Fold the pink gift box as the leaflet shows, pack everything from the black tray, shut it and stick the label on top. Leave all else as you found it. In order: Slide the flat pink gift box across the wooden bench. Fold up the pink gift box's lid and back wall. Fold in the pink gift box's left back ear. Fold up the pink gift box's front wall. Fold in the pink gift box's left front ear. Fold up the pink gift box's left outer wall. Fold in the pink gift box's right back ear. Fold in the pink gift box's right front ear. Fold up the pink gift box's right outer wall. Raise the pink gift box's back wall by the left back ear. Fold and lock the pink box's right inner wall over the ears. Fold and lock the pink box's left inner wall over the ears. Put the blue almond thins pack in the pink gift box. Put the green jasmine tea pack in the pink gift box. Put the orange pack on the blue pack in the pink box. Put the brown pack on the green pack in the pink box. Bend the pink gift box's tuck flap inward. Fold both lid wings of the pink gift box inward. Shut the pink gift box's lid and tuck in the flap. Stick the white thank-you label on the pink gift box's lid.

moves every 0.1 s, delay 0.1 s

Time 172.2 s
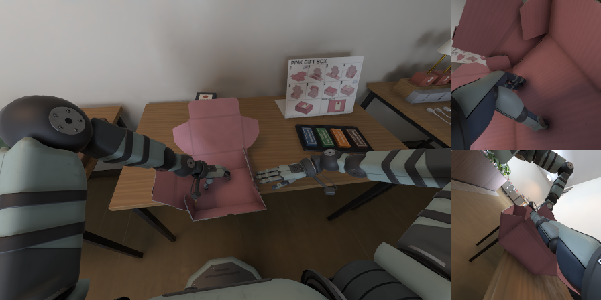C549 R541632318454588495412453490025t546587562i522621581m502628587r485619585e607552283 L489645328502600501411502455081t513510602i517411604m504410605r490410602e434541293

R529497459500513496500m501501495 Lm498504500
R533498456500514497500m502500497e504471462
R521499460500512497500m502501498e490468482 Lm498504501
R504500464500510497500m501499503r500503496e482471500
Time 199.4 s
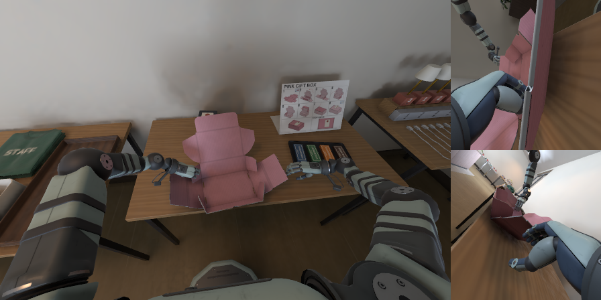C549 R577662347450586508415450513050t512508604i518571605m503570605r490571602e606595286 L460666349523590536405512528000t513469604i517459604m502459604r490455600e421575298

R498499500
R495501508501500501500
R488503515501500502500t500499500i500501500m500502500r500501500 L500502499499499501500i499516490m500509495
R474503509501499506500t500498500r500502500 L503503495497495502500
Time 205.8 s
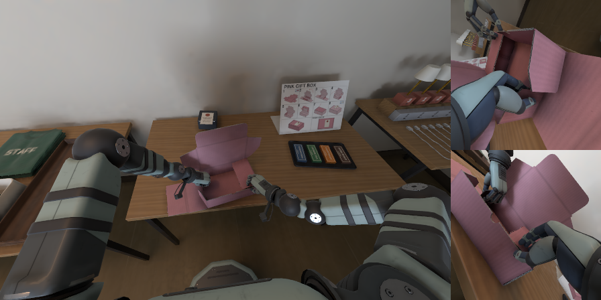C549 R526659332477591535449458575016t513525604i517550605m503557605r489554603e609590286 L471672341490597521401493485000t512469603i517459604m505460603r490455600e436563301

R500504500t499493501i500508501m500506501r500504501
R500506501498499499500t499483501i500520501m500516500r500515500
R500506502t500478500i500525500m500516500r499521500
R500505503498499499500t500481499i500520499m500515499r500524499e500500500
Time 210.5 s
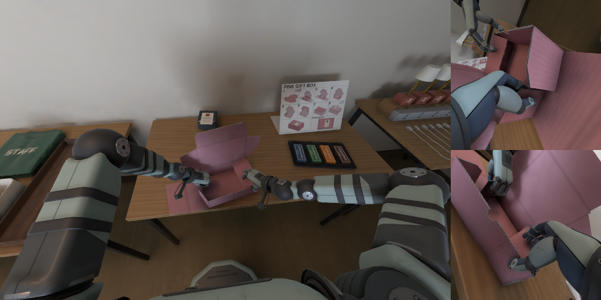C549 R525663338485597521442475578053t513506605i518570605m503573605r490568602e605583292 L471672341490597521401493485000t512469603i517459604m505460603r490455600e436563301

R500509500497499498500
R500509500
R499509500498500499500
R500509500497500499500
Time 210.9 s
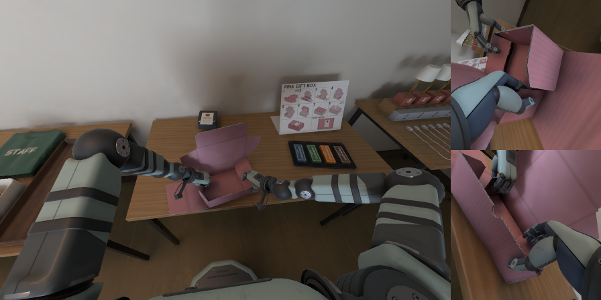C549 R525665338487597518441477578053t513506605i518570605m503573605r490569602e604584293 L471672341490597521401493485000t512469603i517459604m505460603r490455600e436563301

R500509500497499498500r499498500
R500508500
R500508500498499499500
R501507500498500499500
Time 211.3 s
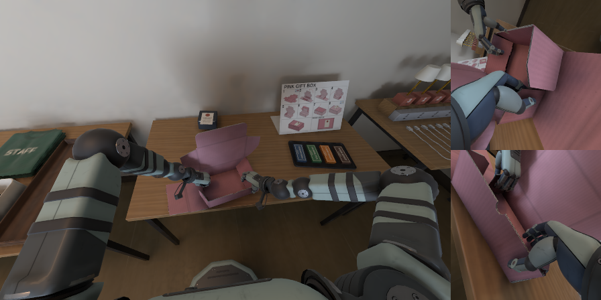C549 R525668338488598516440480577053t513506605i518570605m503573605r490569602e602585294 L471672341490597521401493485000t512469603i517459604m505460603r490455600e436563301

hold
hold
hold
R502502500i500501500m500501500r500500501
R504503500t500497500i500505501m500504500r500505501
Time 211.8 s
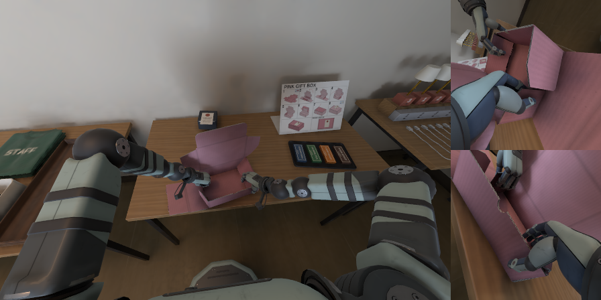C549 R525669338489598514440482578053t513506605i518570605m503573605r490569602e602585295 L471672341490597521401493485000t512469603i517459604m505460603r490455600e436563301

R506504501t500493500i500509500m500507500r500510500
R506504502500498500500t500492500i500508500m500506500r499510500
R506502501500492500500r499510499
R508501500501486500500r498507500
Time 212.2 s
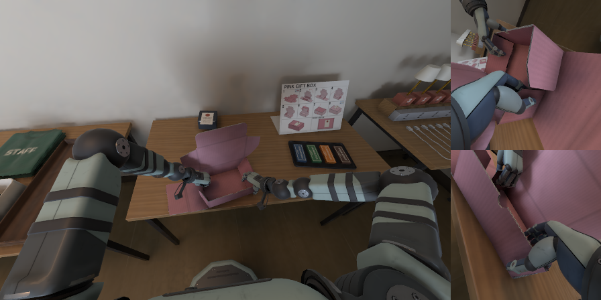C549 R527670338488598514439482577066t513500605i518579605m503579605r491577602e602585294 L471672341490597521401493485000t512469603i517459604m505460603r490455600e436563301

R508501499501483500500
R508501500501482501500
R507501500501481501500
R507501500501481501500t500501500r499501500
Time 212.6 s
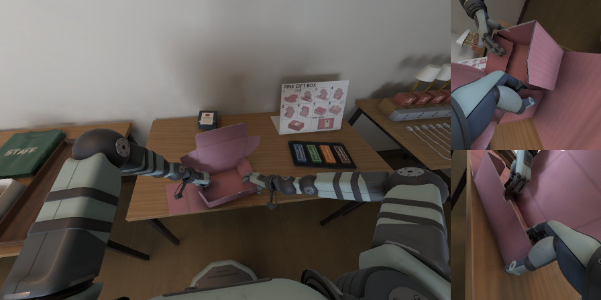C549 R530670338485598512423480561070t513498605i518580605m503580605r490584602e604583292 L471672341490597521401493485000t512469603i517459604m505460603r490455600e436563301

R506501500500481500500r499497500
R504501501500481500500i500499500m500499500r500499500
R502501503500482501500t500502500e493502507
R501501506500482501500t500507501i500496501m500498500r501498501
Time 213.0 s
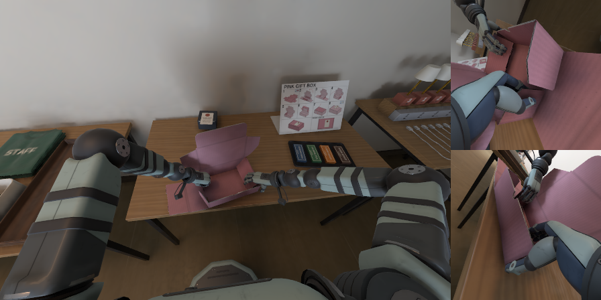C549 R532671338481598509410479537069t513499605i518580605m503580605r489585602e603581293 L471672341490597521401493485000t512469603i517459604m505460603r490455600e436563301

R501501507500482501500t500507501m500498500
R500501507501482501500t500506500i500497500m500498500
R499501507500482501500t500503500
R498501507500482501500t500502500i500498500m500498500
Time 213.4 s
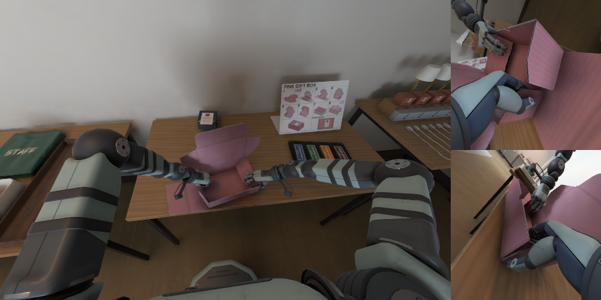C549 R533671340477597503403477512059t513505605i518576606m503578605r490583603e599582298 L471672341490597521401493485000t512469603i517459604m505460603r490455600e436563301

R497501506500485500500t500503500i500497500m500496500
R497501504500488499500
R497500503500490499500
R497500503500491499500t500503500i500497500m500497500
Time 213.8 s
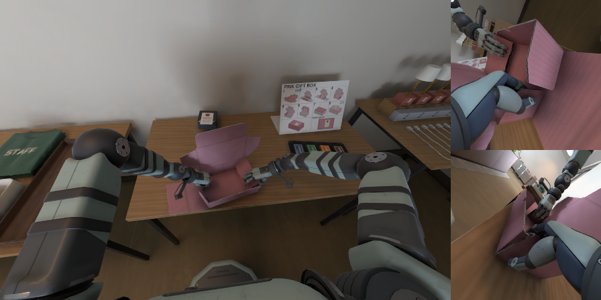C549 R532671342476597498403476490053t513508605i518573606m503576605r490583603e591582303 L471672341490597521401493485000t512469603i517459604m505460603r490455600e436563301

R497501503500491498500m500497500
R497501503501490498500m500497500
R497501503501490498500t500503499i500497500m500497500
R498501503500492498500
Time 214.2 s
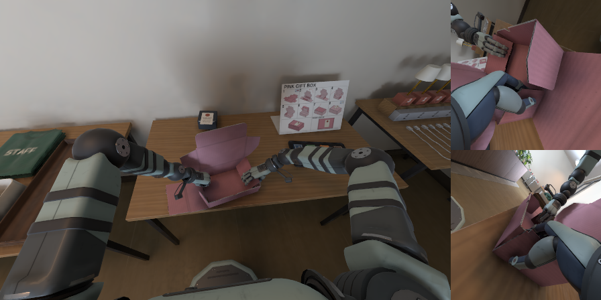C549 R531672344478598495405478477049t513511605i518572606m503573605r490583603e585582307 L471672341490597521401493485000t512469603i517459604m505460603r490455600e436563301

R498503503501495497500t500503499i500496499m500496500
R499505502501498497500t500504499i500495499
R500505501501500497500t499504500i499495500m500496500
R501505501501501496500t499504500i499495500m500496500
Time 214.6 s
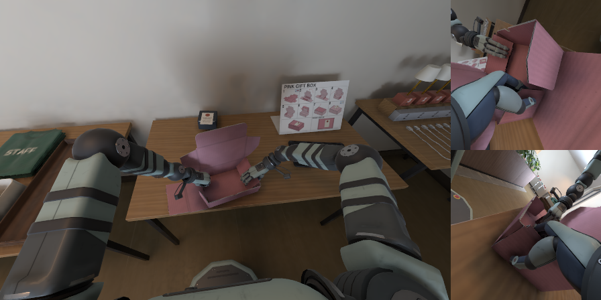C549 R531673345482598495407481469044t514513604i518569605m503570605r490583603e580582309 L471672341490597521401493485000t512469603i517459604m505460603r490455600e436563301

R501505502501501496500t499505500i499494500
R502504502501501497500t500505499
R502503502501501497500t499506499i500494499m500496499
R503503502501501497500t499506499i500493499
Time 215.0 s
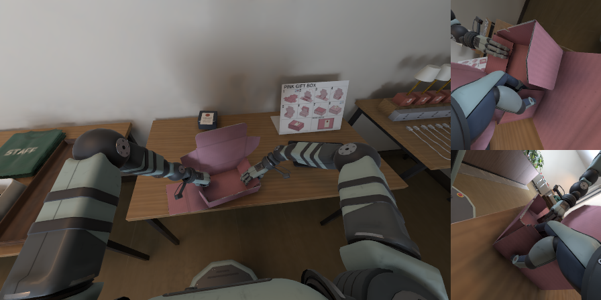C549 R531673346486599496406485468041t514515604i518569605m504569605r490583603e580581310 L471672341490597521401493485000t512469603i517459604m505460603r490455600e436563302

R503503502501501497500t499507499i499492499m500495499
R504503502501501497500i499491500
R504503503501501497500t500507499m500494500
R504503502501501497500t500507499r500499500
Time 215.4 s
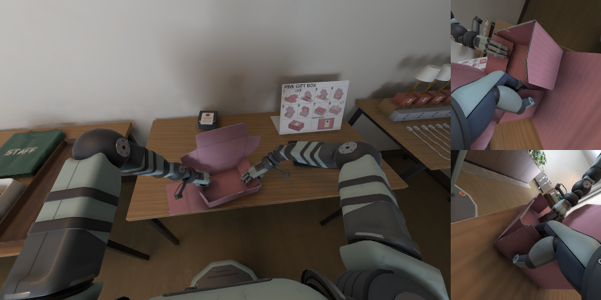C549 R532673346488599497406488468039t513517604i518569605m504569605r490583603e579580310 L471672341490597521401493485000t512469603i517459604m505460603r490455600e437563301

R504503502t500507499i499490499
R503503500t501508498m500494499
Rt501509498i500489499m500493499r500499500
Rt501510498
Rt501511498i500488499m500493499r500498500
Rt501512497
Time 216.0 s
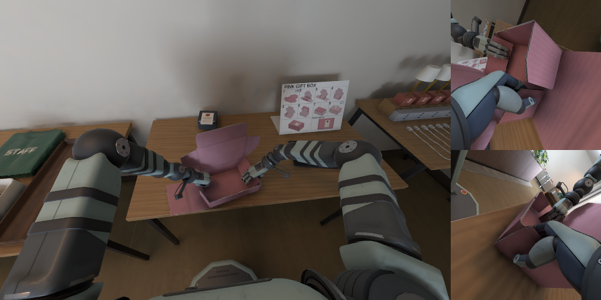C549 R532673346490599498406490468037t513518604i518568605m504569605r490581603e579579310 L471672341490597521401493485000t512469603i517459604m505460603r490455600e437563301

Rt501513497i499487498m500492499r500498500
R503501500500500498500t502514497i499486498r500498500
R503499500500499498500t502515496m500491498r500498500
R503496500500499499500t502516496i499485498r500497500
R502494500500498499500t502517495i500484497r500497500
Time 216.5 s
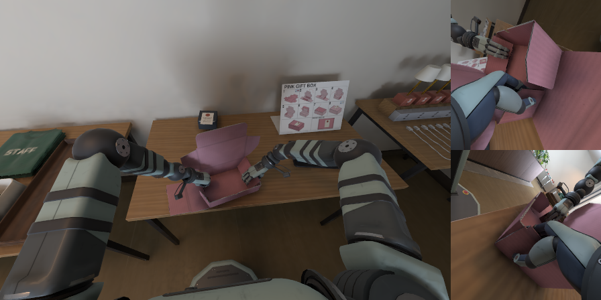C549 R532673346491600498406491467036t513519604i518568605m503568605r490578603e579579310 L471672341490597521401493485000t512469603i517459604m505460603r490455600e437563301

R502495500t502518495m500490498r500497500
Rt502522493i500479496m500486497r500497500
R503499500t502523493r500497500
Rt502524492i499478495r500496500
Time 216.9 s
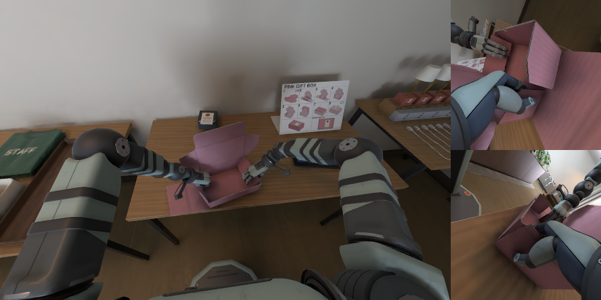C549 R532671346491600497407491465035t513520604i518567605m503567605r490574603e578577310 L471672340490597521401493485000t513469603i517459604m505460603r490455600e437563301

Rt502525491r500496500
Rt502526491i499478495m501486497r500496499
Rt503527490r500495499
Ri500476494m501485496r500495499
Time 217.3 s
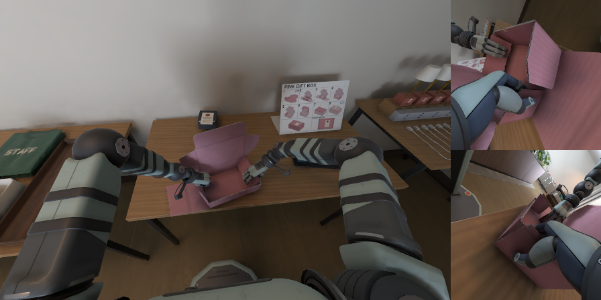C549 R532671346492600497407491465034t513520604i517567605m503567605r490569602e578577310 L471672340490597521401493485000t513469603i517459604m505460603r490455600e437563301

Rt503528489r500495500
hold
R502500500t502522493i500482496m500489497
R499500500501500497500t500507498i500494499m500496499r500499500
R495501500502500495500t500499500i500501500m500501500r500501500
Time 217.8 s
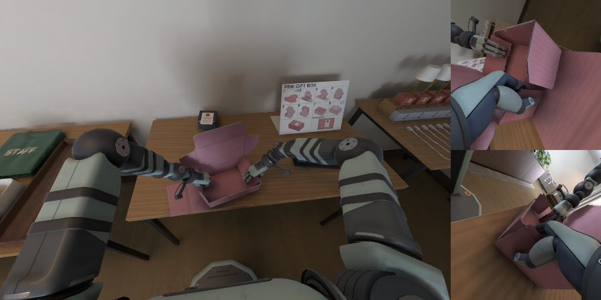C549 R532671346492600498407492465034t513520604i518567605m503567605r490566602e578577310 L471672340490597521401493485000t513469603i517459604m505460603r490455600e437563301

R492501501502501493500r500502500
R490501501502501493500t500501500i500501500m500501500
R489500500503500493500i500501500m500501500r500502500
R489500500503500494500t498503499i499503500m500504500r500504500
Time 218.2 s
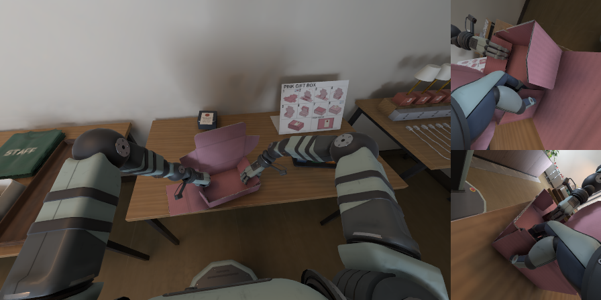C549 R530672346501600500406501466043t515513605i518568605m503568605r490568602e574575312 L471672341490597521401493485000t513469603i517459604m505460603r490455600e436563301

R491500500502500496500i499504500r500502500
Rt497506499i500502500m500502500
Rt497502500i500499500m500498500r500498500
Rt498503500m500499500r500496500
Rt498509500i500496500m500498500
Rt499510500m500499500
